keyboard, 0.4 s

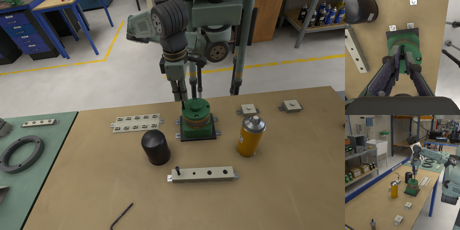R -31 406 440, 0 100 0, 14 0 99, 10. Base. Camera 600, -11 75 65, 99 15 0

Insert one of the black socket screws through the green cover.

> f10 x10
